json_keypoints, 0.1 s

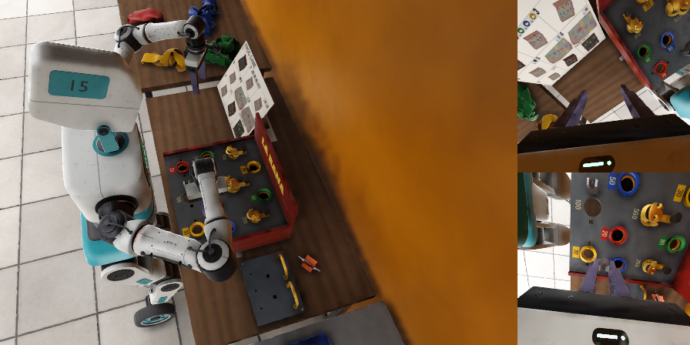R 317 -137 211, 1 -1 -100, 100 0 1, 23. L 400 370 329, 0 1 -100, -50 -87 0, 80. Base. Camera 228 -768 1400, 21 52 -83, 95 -30 6
{"right": {"points": [316.0, -135.7, 331.0, 295.1, -136.9, 210.9, 338.4, -136.9, 211.1]}, "left": {"points": [400.2, 369.7, 448.9, 375.1, 327.0, 328.7, 425.2, 413.6, 329.1]}, "base": [0.0, 0.0, 0.000]}

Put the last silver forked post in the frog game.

{"right": {"points": [286.9, -83.0, 331.0, 276.8, -83.0, 211.0, 297.2, -83.0, 211.0]}, "left": {"points": [400.1, 370.1, 448.5, 374.9, 327.3, 328.3, 425.0, 413.8, 328.6]}}
